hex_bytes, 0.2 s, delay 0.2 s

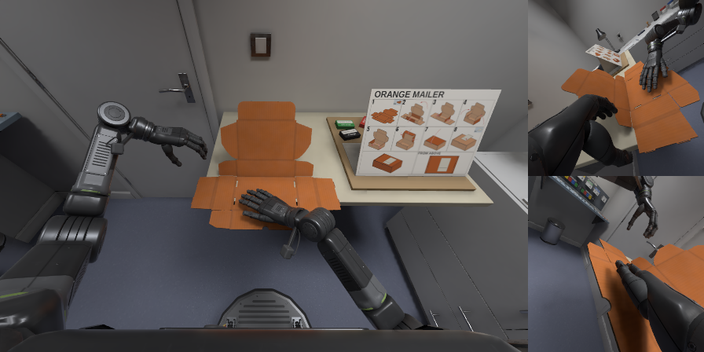R -6 593 301, -29 93 22, -75 -36 55, 26, tips 56 104 74, 27 141 99, 4 148 108, -18 144 97, -40 122 85. L -245 445 444, 25 97 5, -95 26 -16, 76, tips 15 -1 125, 21 -92 125, 4 -93 126, -12 -94 121, -28 -96 107. Base. Camera 1444, 0 77 64, 100 0 0

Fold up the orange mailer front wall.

9CA6D37698578177C5B0180080080080180E7F68008008008008008008008008008AB5CD8756BC8037EF40C80082A7F98007E28027FF818800800800800800800800800800800
